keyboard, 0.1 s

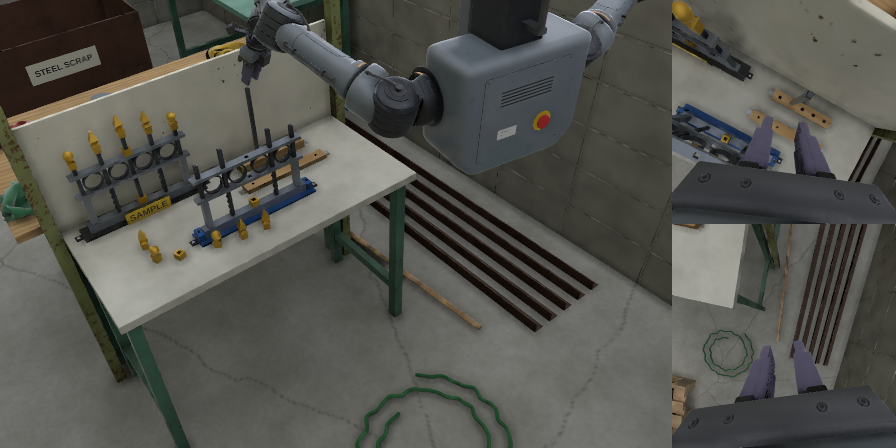R 428 885 1793, -22 97 13, 51 0 86, 27. L -305 893 1703, -31 93 21, 57 0 82, 30. Base. Camera 1260, -3 66 75, 100 5 0

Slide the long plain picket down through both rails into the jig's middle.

L> a3 f9 w12 i1 e4 j1
